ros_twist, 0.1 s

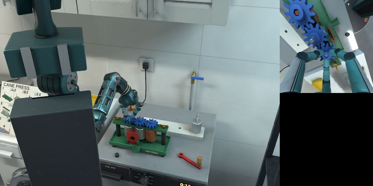R 401 -276 1025, 0 -1 -100, -3 100 -1, 20, tips 0 -18 152, 15 9 152, -17 10 152. Base. Camera -782 -109 1929, 83 -16 -54, -20 -98 -2

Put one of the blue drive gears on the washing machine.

twist: {linear: {x: -0.002, y: 0.004, z: 0.038}, angular: {x: 0.00, y: 0.00, z: 0.00}}
gripper: {position: 0.005}
thumb: {thumb_x: 0.000, thumb_y: 0.011, thumb_z: -0.004}
index: {index_x: -0.011, index_y: -0.005, index_z: -0.004}
middle: {middle_x: 0.016, middle_y: -0.005, middle_z: -0.009}
cmd_vel: {linear: {x: 0.000, y: 0.000}, angular: {z: 0.00}}
